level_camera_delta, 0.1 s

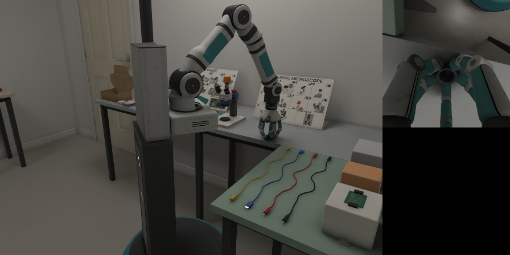R 401 560 1409, 0 100 0, -21 0 98, 31, tips 0 -22 147, 21 -7 147, 14 20 147, -14 20 146, -22 -7 146. Base. Camera 1336, -1 34 94, 100 2 0

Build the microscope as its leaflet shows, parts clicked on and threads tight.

R500500500500500500483t500517491i478507487m486481487r513482488l521507488
